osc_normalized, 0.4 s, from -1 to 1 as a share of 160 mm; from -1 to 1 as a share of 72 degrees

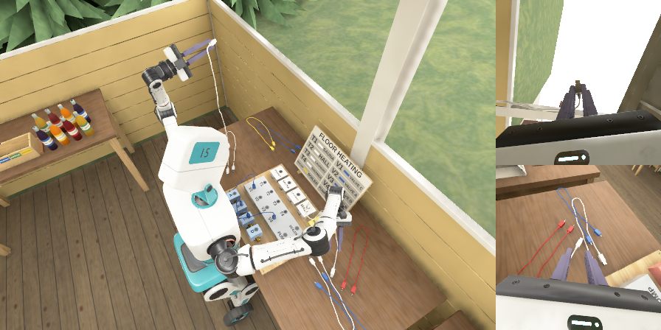R 495 -316 102, -32 -56 -77, -87 50 0, 33. L 337 424 778, 98 5 18, -18 40 90, 15. Base. Camera 28 -599 1383, 22 56 -80, 88 -46 -8

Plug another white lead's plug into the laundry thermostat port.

[0.000, 0.000, 0.000, 0.000, 0.000, 0.000, 0.49, 0.000, 0.000, 0.000, 0.000, 0.000, 0.000, 1.00, 0.000, 0.000, 0.000]
